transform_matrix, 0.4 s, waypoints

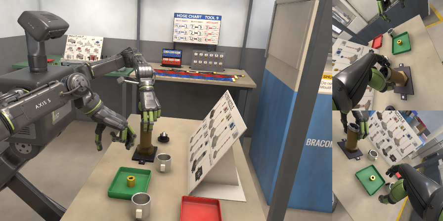R 374 -230 177, 0 0 -100, 92 38 0, 69, tips 15 5 124, 24 88 125, 7 89 125, -10 40 66, -21 39 60. L 428 38 135, 0 0 -100, -40 92 0, 54, tips 15 -12 125, 24 -81 125, 6 -81 125, -10 -40 66, -22 -39 59. Base. Camera 581 -942 572, -7 94 -35, 99 10 6
right matrix: -0.380 0.925 -0.001 0.374 0.925 0.380 0.001 -0.230 0.001 -0.001 -1.000 0.177; gripper: 0.069; thumb: 0.015 0.005 0.124; index: 0.024 0.088 0.125; middle: 0.007 0.089 0.125; ring: -0.010 0.040 0.066; little: -0.021 0.039 0.060
left matrix: -0.917 -0.399 0.002 0.428 -0.399 0.917 0.000 0.038 -0.002 -0.001 -1.000 0.135; gripper: 0.054; thumb: 0.015 -0.012 0.125; index: 0.024 -0.081 0.125; middle: 0.006 -0.081 0.125; ring: -0.010 -0.040 0.066; little: -0.022 -0.039 0.059
base: 0.000 0.000 0.000

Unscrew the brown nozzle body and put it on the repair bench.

right matrix: -0.381 0.925 -0.001 0.375 0.925 0.381 0.001 -0.229 0.001 0.000 -1.000 0.177; index: 0.024 0.089 0.125; little: -0.021 0.040 0.059
left matrix: -0.944 0.329 0.002 0.429 0.329 0.944 0.001 0.038 -0.001 0.002 -1.000 0.136; middle: 0.006 -0.082 0.125; ring: -0.010 -0.040 0.065; little: -0.021 -0.039 0.059
